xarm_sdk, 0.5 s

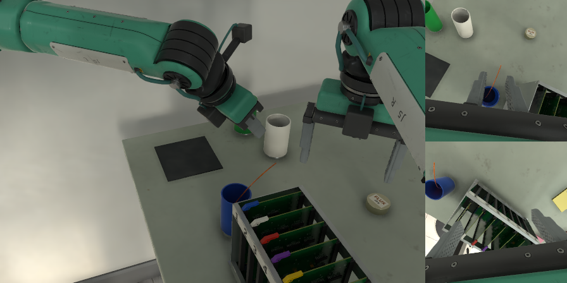R 497 -484 270, 0 0 -100, 0 -100 0, 110. L 566 -317 251, 50 -32 -80, -53 -85 1, 30. Camera 3 -470 658, 74 29 -61, 37 -93 0
right.set_servo_cartesian([496.9, -484.3, 270.3, -179.9, 0.1, -0.1])
right.set_gripper_position(850)
left.set_servo_cartesian([565.8, -317.0, 250.8, 179.6, -36.5, -31.7])
left.set_gripper_position(234)

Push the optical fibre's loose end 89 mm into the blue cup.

right.set_servo_cartesian([497.0, -484.4, 270.3, -179.9, 0.0, -0.1])
left.set_servo_cartesian([565.7, -316.9, 252.5, 179.5, -36.5, -31.6])
